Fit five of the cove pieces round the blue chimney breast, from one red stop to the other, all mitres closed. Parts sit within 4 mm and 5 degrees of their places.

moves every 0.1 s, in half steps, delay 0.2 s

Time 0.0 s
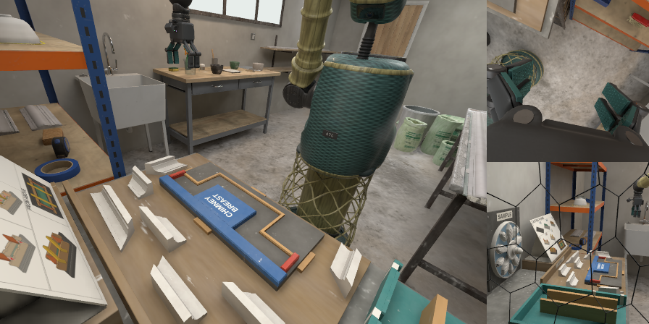C529 R443531489501600500422501562112e554435461

hold
B500500504
B501500516
B503500531
R501500494 B504500545
B505500557
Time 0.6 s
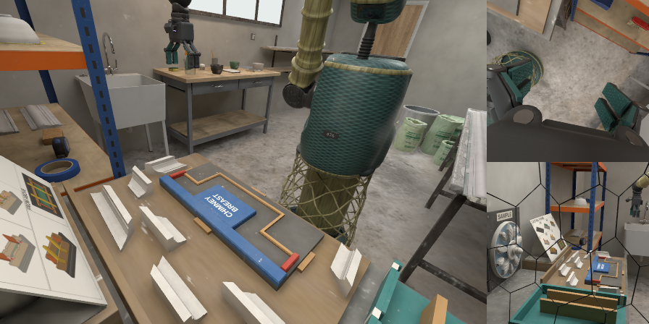C529 R444531478501600500418501557112e556435458

R502498497 B506500566
B507500572
R502500497 B507500573
B506500570
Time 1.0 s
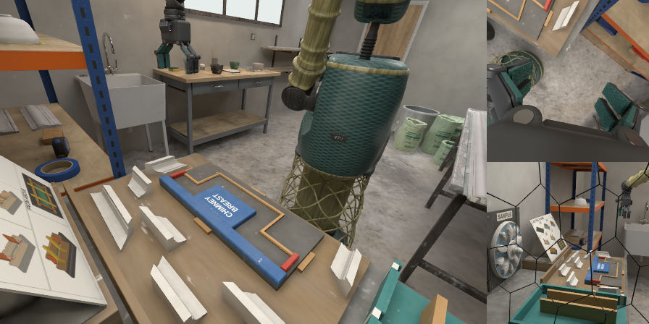C529 R451531439501600500408501540112e564435443

B505500564
R501498503 B505500556
B504500544
R499500502 B503500529
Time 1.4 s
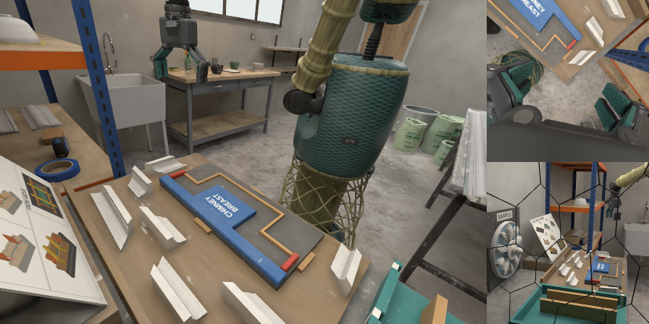C529 R463531406501600501403500523112e574436430

B502500514
R498498508
hold
hold
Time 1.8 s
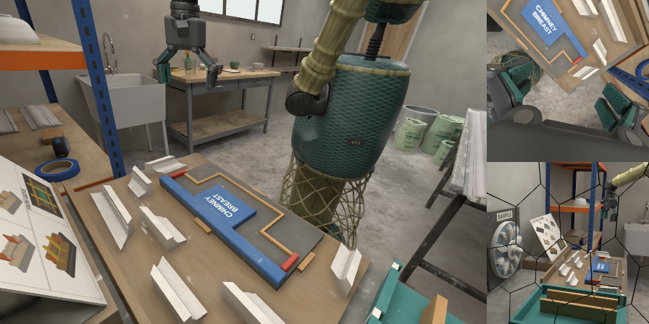C529 R466531400501600501402501519112e578435426

hold
R495524497500496500462
R483550497500488500500
R458572492500468500500e430498497
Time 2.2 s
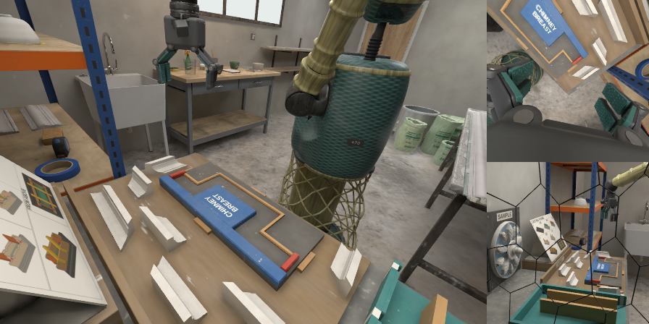C529 R466534400501600501401501517106e576435426

R434586487500448500500e392498503
R413598483500432500500e360502512
R399606479499420502462e338510518
R398610476499420502500e335524518
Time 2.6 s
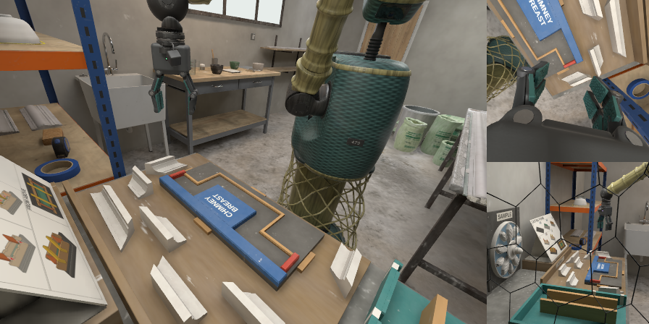C529 R453550397501600501402501483074e554435427

R407612477498426503500e343536516
R431604484498444503500e378538508
R458590492498464503500e411536498
R480568498e444528493
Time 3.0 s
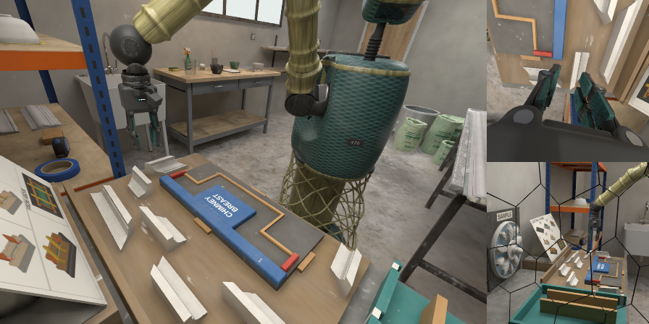C529 R434574393501600501423501436036e522442429

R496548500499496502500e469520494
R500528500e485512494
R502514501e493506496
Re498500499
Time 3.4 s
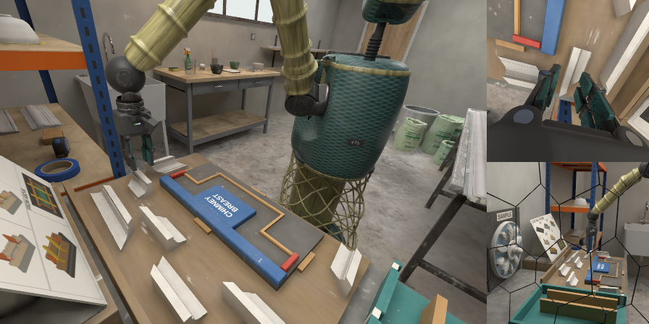C529 R431586392500600501428501430036e514447428

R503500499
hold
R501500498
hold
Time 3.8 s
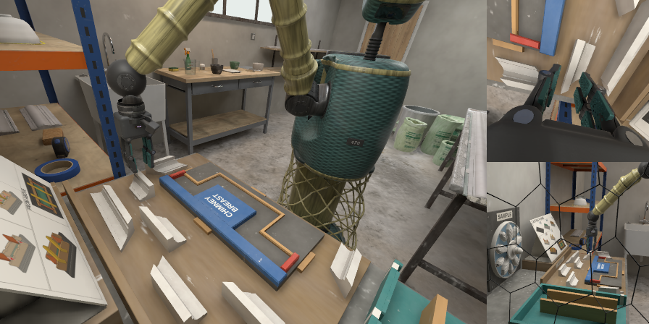C529 R431586392500600500428500430036e513447427

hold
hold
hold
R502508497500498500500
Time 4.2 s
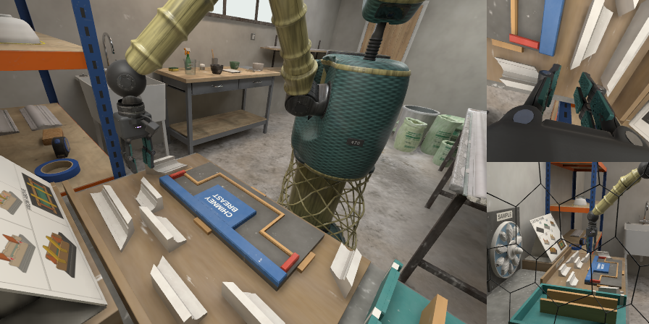C529 R431586392500600500428500430036e513447427

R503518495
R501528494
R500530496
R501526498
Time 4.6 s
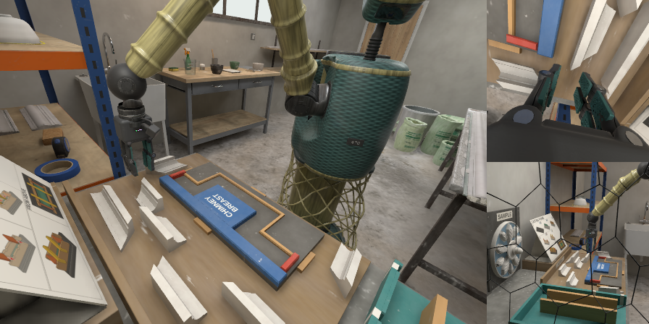C529 R432590391500600501429500430036e512449426

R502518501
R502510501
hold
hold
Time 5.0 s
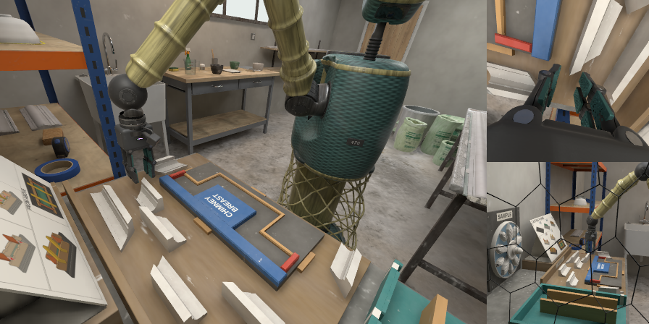C529 R431595391500600500429500430036e509451425

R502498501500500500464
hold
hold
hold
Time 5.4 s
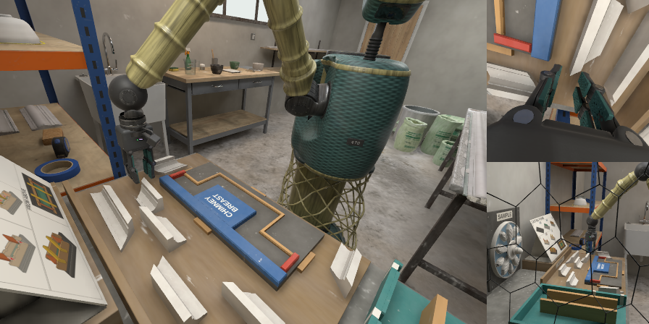C529 R431595391500600500429500430013e509451425

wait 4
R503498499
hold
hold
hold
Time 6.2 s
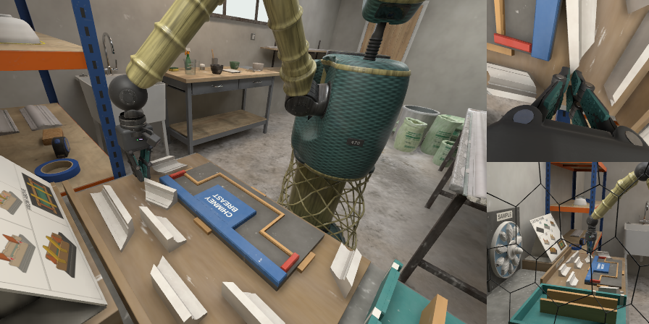C529 R432595391500600500429500430007e509451425

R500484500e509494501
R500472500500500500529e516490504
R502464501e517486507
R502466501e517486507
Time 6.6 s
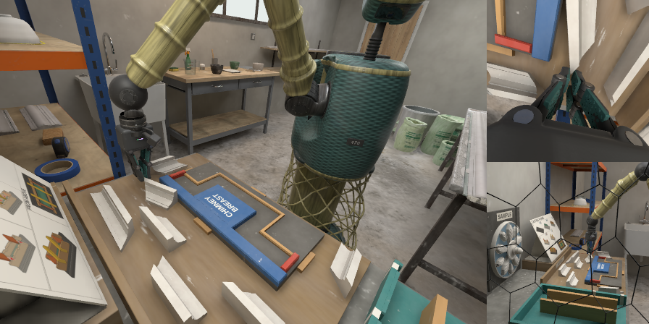C529 R431593391500600500429500430006e511450425

R500472500e513488505
R501482498e509494505
R503490499e505496503
R502496501e502500501
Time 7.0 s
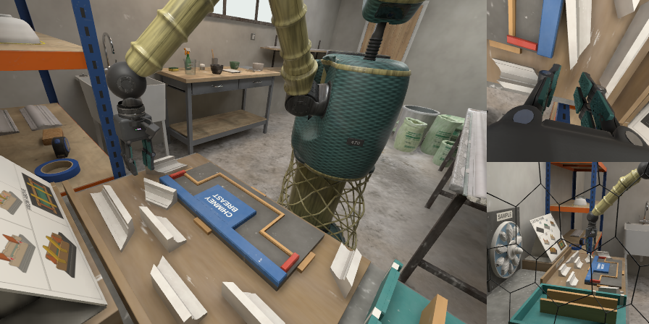C529 R432586391500600500429500430036e514447427

hold
hold
hold
R506496497500496500500
R515490490500492500500
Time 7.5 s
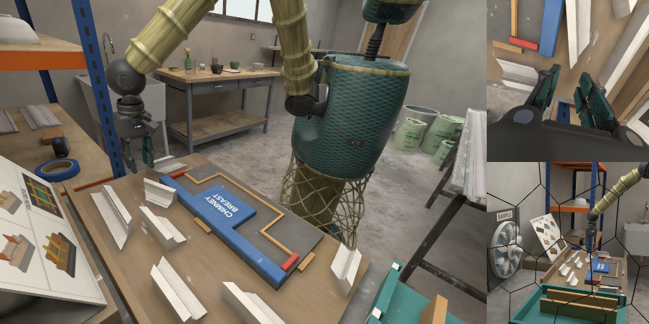C529 R432586391500600501429500430036e514447427

R534486478500480500500
R552488465500468500500
R562500460500462500500e521486503
R561516461500462500500e515494497
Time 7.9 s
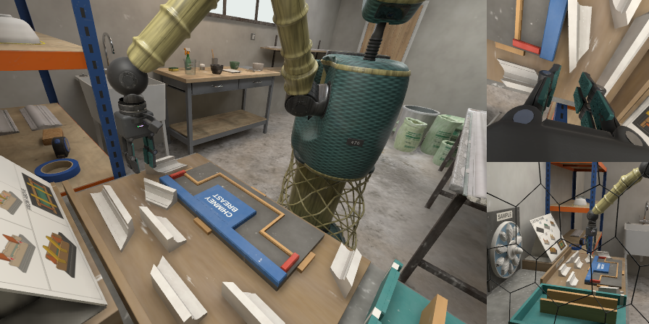C529 R436584388500600500437500423036e517445429

R546530471500472500500e501504494
R526538483500484500500e489512491
R511538493498492499500e481514489
R504534498
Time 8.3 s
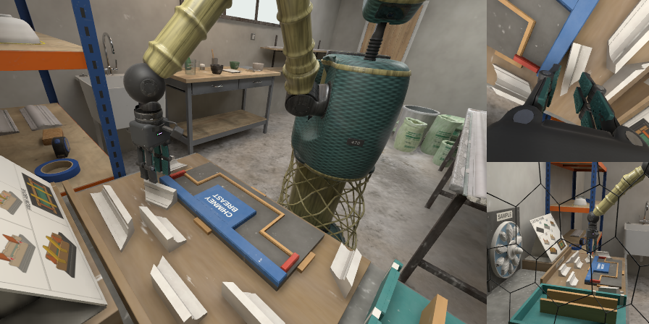C529 R448589380500600501458501409036e518445427

R502522501
R502512501500500500464
hold
hold
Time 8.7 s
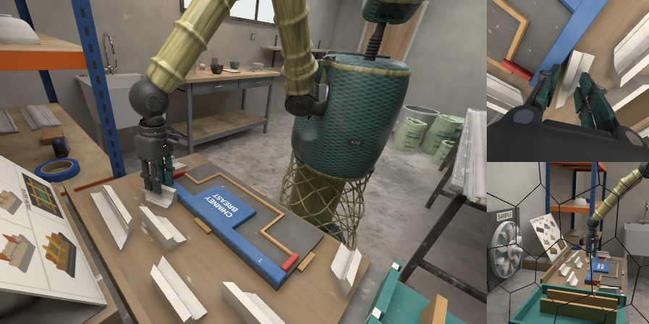C529 R448595380500600500459500409035e515447425

hold
hold
hold
hold
hold
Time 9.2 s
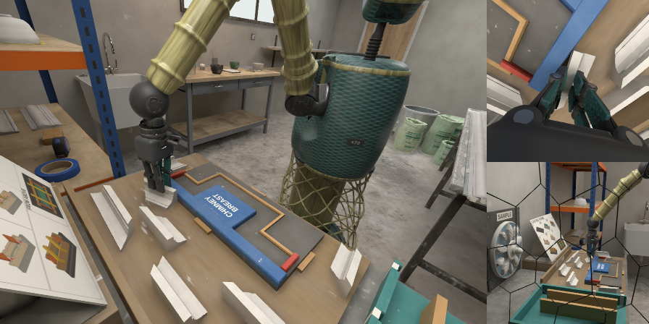C529 R448595380500600500459500409014e515447425

R502488501500506500500
R502474501500512500500
R505456503500528500500
R507444504500546500500
R510440506500566500500e574486476
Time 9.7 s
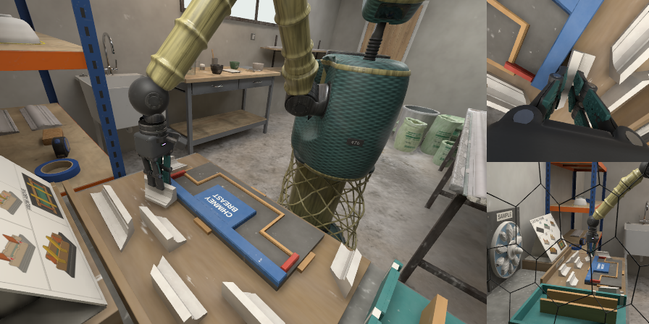C529 R449589381500600500445500416014e520445425

R512444507500580500500e584492463
R515458506500586500500e579502455
R515472506500586500500e568512449
R512488507501586498500e561522445
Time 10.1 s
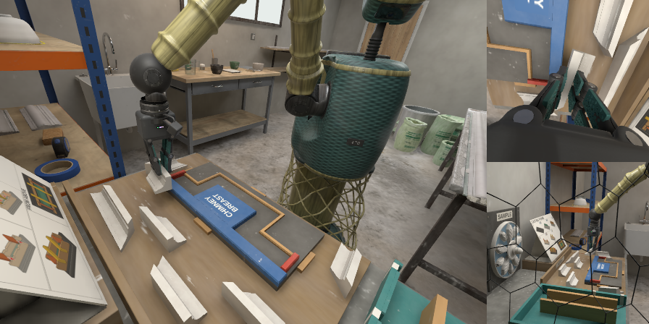C529 R451579382500600500411500454014e536443419

R512496507501588498500e556528442
R512500507500588500500e554532441
R512498507500586500500e552532445
R514498508500588500500e551536446
